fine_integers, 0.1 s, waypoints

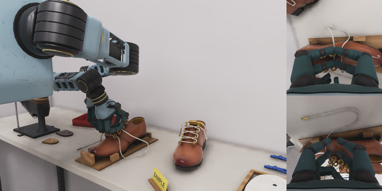R 427 50 91, -1 -28 -96, 99 -15 4, 12, tips 19 -14 131, 19 14 131, -19 14 131, -19 -14 131. L 406 -63 97, 41 -20 -89, -90 8 -43, 0, tips 19 5 108, 19 -6 109, -19 -5 108, -19 5 108. Base. Camera -231 -683 396, 77 61 -18, 62 -79 -2
42719,4998,9127,22180,18936,-2808,1223,1858,-1423,13070,1857,1420,13113,-1857,1424,13114,-1857,-1425,13114,40634,-6262,9686,-19133,21648,-6486,0,1858,477,10843,1857,-564,10857,-1857,-545,10785,-1857,543,10790,0,0,0

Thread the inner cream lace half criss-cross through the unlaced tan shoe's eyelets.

42684,4854,8794,22202,18934,-2819,1238,1858,-1422,13039,1857,1415,13118,-1857,1415,13118,-1857,-1415,13118,40651,-6206,9618,-18956,21748,-6363,0,1858,-175,10342,1857,484,10051,-1857,447,10018,-1857,-455,10017,1,3,-4
